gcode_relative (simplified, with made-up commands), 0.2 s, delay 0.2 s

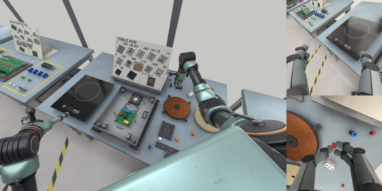R 543 -467 932, 1 0 -100, 92 -40 1, 3, tips 0 -12 145, 12 11 148, -12 6 146. L 509 293 1067, 80 13 -59, -2 -97 -24, 126, tips 0 75 145, 12 -74 147, -12 -74 147. Base. Head -22 52. Camera 123 -29 1537, 57 -23 -79, -37 -93 0

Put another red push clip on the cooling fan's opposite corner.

T1 G91 G1 X-15.2 Y33.5 Z2.9 A0.1 B-0.6 C-15.0 S0.0
